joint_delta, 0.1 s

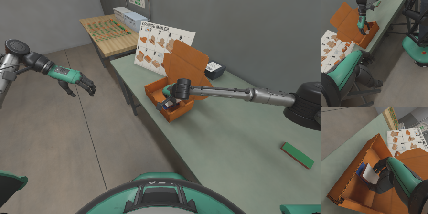R joints 78 38 -95 109 33 -64 46, 506 -60 886, 17 -25 -95, 83 55 1, 43, tips 15 18 124, 21 77 125, 4 74 125, -13 69 121, -27 72 109. L joints 40 52 -13 79 92 -103 -75, 470 371 973, -1 -1 -100, -9 100 -1, 70, tips 14 -4 125, 21 -90 126, 4 -89 126, -13 -90 122, -27 -90 109. Torso joints 291. Base. Head 0 48. Camera 112 0 1338, 61 0 -79, 0 -100 0

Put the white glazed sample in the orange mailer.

R488496496490486509505486t502527493i499482496m500491497l500500500 L498499500499499501499501i500500500m500500499r500500500l500499500 T501 B500500500
